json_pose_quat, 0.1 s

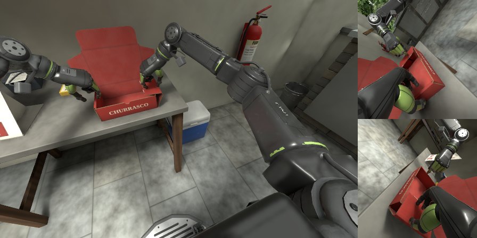R 631 -118 95, 25 0 -97, 0 100 0, 22, tips 15 21 124, 15 72 125, 6 44 81, -10 41 66, -21 39 60. L 629 128 100, 26 0 -96, 0 100 0, 21, tips 15 -22 125, 15 -72 125, 6 -44 77, -10 -40 66, -21 -39 59. Base. Camera 98 -30 425, 64 -26 -72, -38 -93 0
{"right": {"position": [0.631, -0.118, 0.095], "rotation": [0.126, 0.002, 0.992, 0.000], "gripper": 0.022, "thumb": [0.015, 0.021, 0.124], "index": [0.015, 0.072, 0.125], "middle": [0.006, 0.044, 0.081], "ring": [-0.010, 0.041, 0.066], "little": [-0.021, 0.039, 0.060]}, "left": {"position": [0.629, 0.128, 0.100], "rotation": [0.133, 0.002, 0.991, -0.001], "gripper": 0.021, "thumb": [0.015, -0.022, 0.125], "index": [0.015, -0.072, 0.125], "middle": [0.006, -0.044, 0.077], "ring": [-0.010, -0.040, 0.066], "little": [-0.021, -0.039, 0.059]}, "base": [0.000, 0.000, 0.000]}

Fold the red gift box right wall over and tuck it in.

{"right": {"position": [0.630, -0.116, 0.109], "gripper": 0.021, "thumb": [0.015, 0.022, 0.124], "middle": [0.006, 0.043, 0.077]}, "left": {"position": [0.628, 0.127, 0.114], "thumb": [0.015, -0.022, 0.124], "index": [0.014, -0.072, 0.125], "middle": [0.006, -0.044, 0.075], "ring": [-0.010, -0.040, 0.065]}}
